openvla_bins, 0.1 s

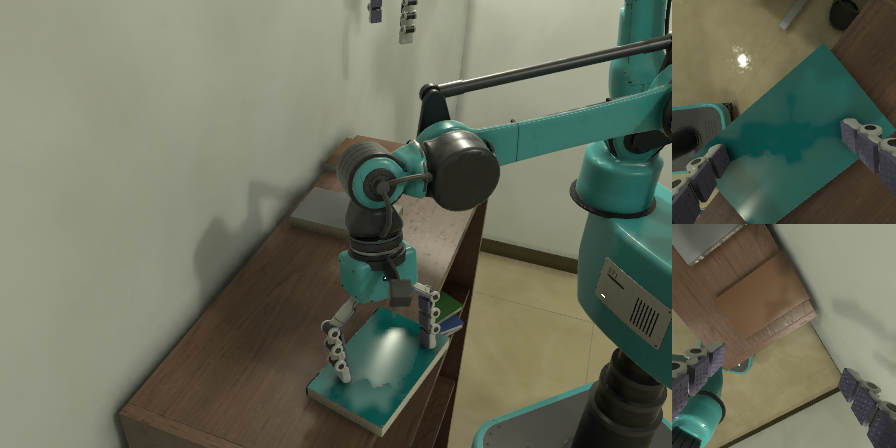R 100 -357 1183, 0 82 58, -38 -53 76, 116. L 65 178 821, 10 91 40, -89 26 -38, 116. Camera 639, 0 -82 -58

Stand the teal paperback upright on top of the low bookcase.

128 128 128 128 128 128 255 129 128 127 128 128 128 255
